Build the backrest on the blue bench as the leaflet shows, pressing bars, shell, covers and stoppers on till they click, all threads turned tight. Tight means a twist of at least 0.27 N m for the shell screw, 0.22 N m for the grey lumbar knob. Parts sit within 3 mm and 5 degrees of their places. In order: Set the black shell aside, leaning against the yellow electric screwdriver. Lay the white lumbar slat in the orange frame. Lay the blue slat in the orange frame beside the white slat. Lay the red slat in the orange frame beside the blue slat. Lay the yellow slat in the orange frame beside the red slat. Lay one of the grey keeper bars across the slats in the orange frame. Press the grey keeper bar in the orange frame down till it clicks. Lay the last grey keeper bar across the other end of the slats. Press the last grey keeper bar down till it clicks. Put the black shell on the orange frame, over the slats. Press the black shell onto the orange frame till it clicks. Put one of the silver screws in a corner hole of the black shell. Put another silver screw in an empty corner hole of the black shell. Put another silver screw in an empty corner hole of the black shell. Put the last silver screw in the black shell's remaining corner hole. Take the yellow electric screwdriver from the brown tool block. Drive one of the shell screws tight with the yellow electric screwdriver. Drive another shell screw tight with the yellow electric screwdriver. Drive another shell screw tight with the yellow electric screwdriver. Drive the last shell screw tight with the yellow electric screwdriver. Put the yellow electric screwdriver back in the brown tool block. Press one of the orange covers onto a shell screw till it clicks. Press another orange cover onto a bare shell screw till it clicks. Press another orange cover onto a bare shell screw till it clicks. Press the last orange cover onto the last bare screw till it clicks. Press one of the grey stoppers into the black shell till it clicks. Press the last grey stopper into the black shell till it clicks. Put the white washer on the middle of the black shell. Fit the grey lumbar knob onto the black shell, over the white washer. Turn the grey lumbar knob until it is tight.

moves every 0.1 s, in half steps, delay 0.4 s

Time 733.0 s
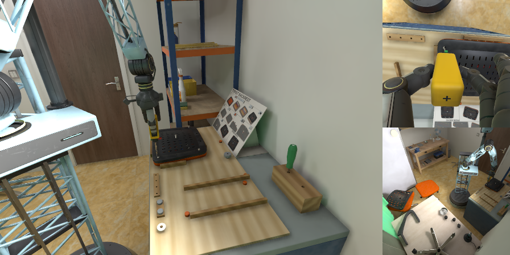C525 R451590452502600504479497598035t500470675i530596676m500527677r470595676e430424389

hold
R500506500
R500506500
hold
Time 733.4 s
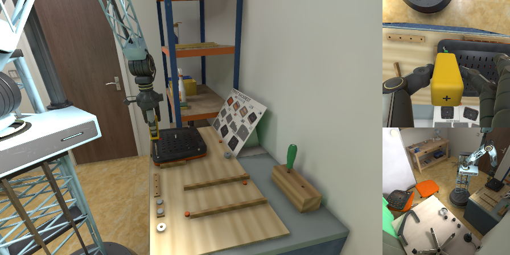C525 R451590452502600504479497598035t500469675i530596676m500527677r470595676e431424389

hold
hold
hold
hold
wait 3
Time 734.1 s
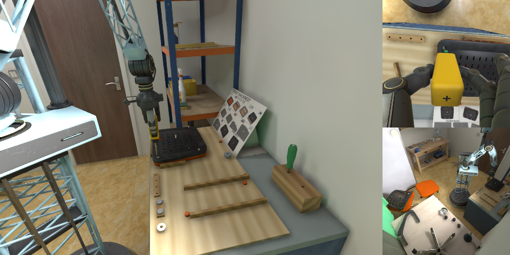C525 R451590452502600504479497598035t500470675i530596676m500527677r470595676e431424389

hold
hold
hold
hold
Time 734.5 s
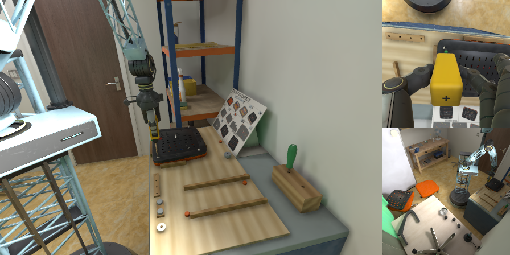C525 R451590452502600504477497597035t500469675i530596676m500527677r470595676e431425389

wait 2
R501502497498496501500
R501496497500490500500
R501490497499492498500
R499482498
R498472501
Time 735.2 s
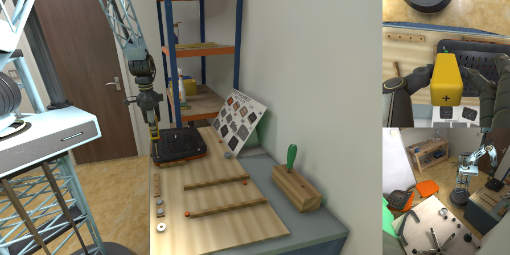C525 R451590452502600504478497597035t500469675i530596676m500527677r470595676e431424389

R499472505
R495484531
R488494563
R482500595500502500500
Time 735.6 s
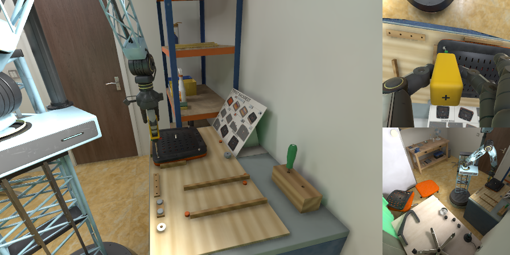C525 R451590452502600504472497596035t500469675i530596676m500527677r470595676e431424387

R478502611
R476502619500504500500
R477502621
R477502621500504500500
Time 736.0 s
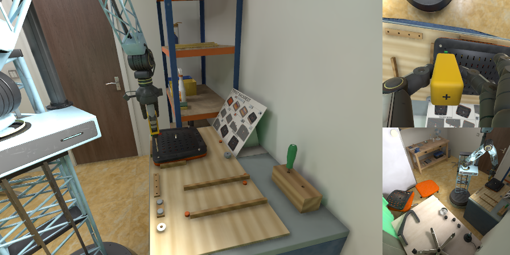C525 R450585458502600503473497596035t500469675i530596676m500527677r470595676e430424389

R476502619
R474502620502504499500
R477500621502504499500
R476500617
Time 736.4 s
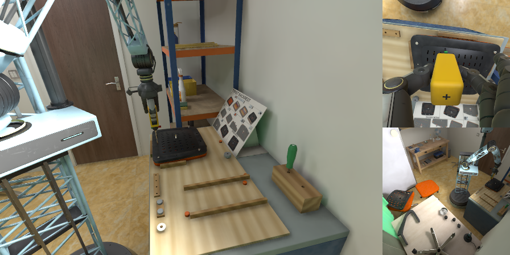C525 R446586481502600503475498597035t500469675i530596676m500527677r470595676e433430405

R479500610502502499500
R482500595502502499500
R485500576
R489498544
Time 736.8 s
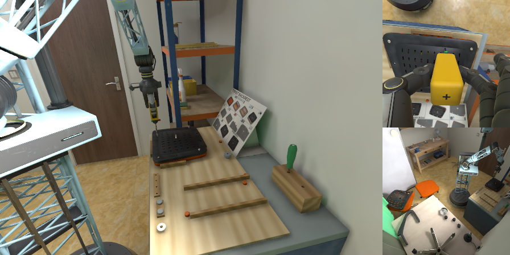C525 R442587503502600502477498597035t500469675i530596676m500527677r470595676e434438421

R495498515
hold
hold
hold
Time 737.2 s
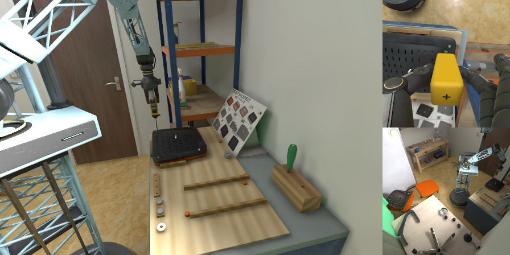C525 R439588524502600502479499598035t500469675i530596676m500527677r470595676e433446434

R496494498501498502500
R495492496502498503500
R495496496502498503500
R499502498
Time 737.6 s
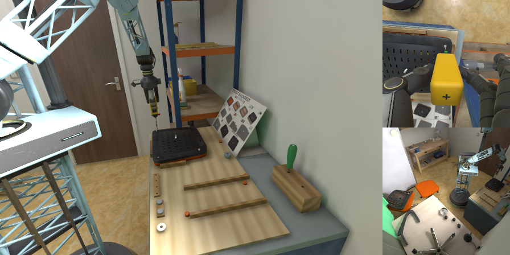C525 R438588528502600502479498598035t500469675i530596676m500527677r470595676e433447436

R499504498
R499504498
R499504498
R500504500
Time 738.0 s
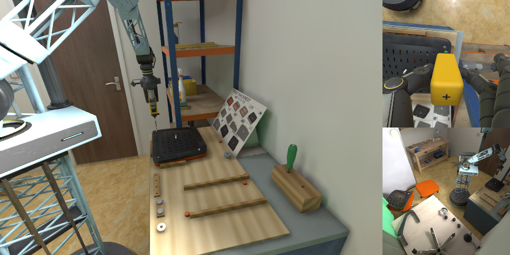C525 R437587528501600503478497597035t500469675i530596676m500527677r470595676e434447434

R500506500
R500506500
R499506498
hold
